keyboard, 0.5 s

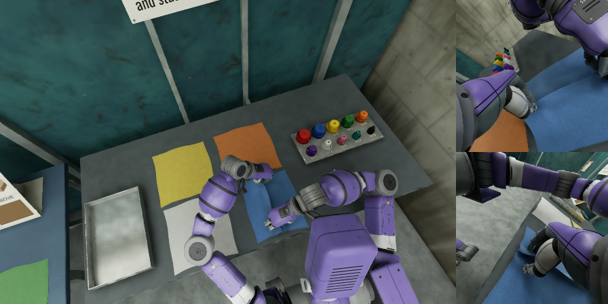R 122 968 191, 0 100 0, -95 0 -30, 34, tips 15 22 124, 24 71 125, 6 72 125, -10 40 66. L 68 944 354, 0 100 0, -96 0 -30, 0, tips 15 -43 122, 17 -57 123, 6 -45 62, -10 -44 55. Base. Camera 989, -7 88 47, 100 8 0

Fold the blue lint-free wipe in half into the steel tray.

R> f2 x2 thumb 0 3 0 index 0 -2 0 middle 0 -1 0
